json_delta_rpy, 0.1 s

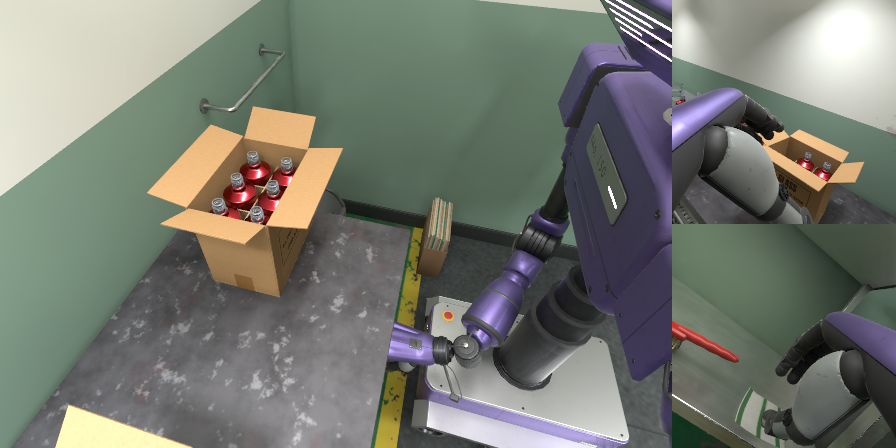R 539 170 322, 53 2 -85, 85 5 53, 65, tips 26 37 217, 37 128 219, 7 128 219, -22 128 213, -48 132 191. L 461 764 1227, 79 -26 -56, -49 -81 -32, 168, tips 26 19 216, 37 -182 218, 7 -183 219, -22 -184 213, -49 -181 180. Camera 544 717 1610, 17 -66 -73, -96 -27 2

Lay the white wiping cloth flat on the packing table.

{"right": {"position": {"x": 0.5, "y": 0.3, "z": -4.3}, "index": {"index_x": 0.0, "index_y": -1.1, "index_z": 0.0}, "ring": {"ring_x": 0.0, "ring_y": -1.4, "ring_z": 0.0}}}
